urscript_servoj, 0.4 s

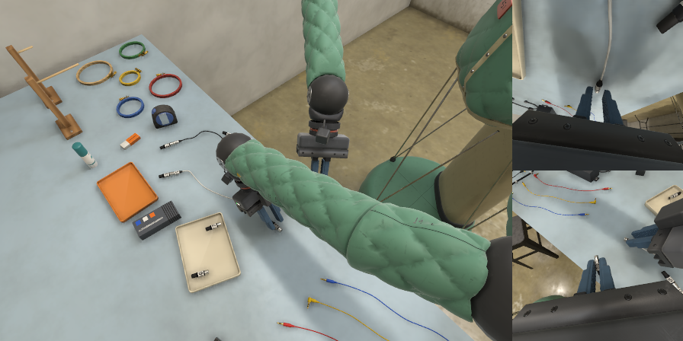R joints 93 -2 -104 99 -96 35 4, 551 437 896, -6 65 -76, 98 17 6, 9. L joints 105 62 -126 103 94 -100 4, 642 519 830, -46 32 -83, -57 -82 0, 19. Torso joints 612. Camera 604 818 1527, 13 -53 -84, -98 -20 -3
servoj([1.6280, -0.0377, -1.8119, 1.7323, -1.6762, 0.6142, 0.0704]) # right
rq_move(235) # right
servoj([1.8248, 1.0784, -2.1940, 1.7991, 1.6356, -1.7459, 0.0717]) # left
rq_move(211) # left
set_torso([0.612])

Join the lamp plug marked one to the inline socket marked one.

rq_move(255) # right
servoj([1.8171, 1.0710, -2.2159, 1.7926, 1.6316, -1.7190, 0.0717]) # left
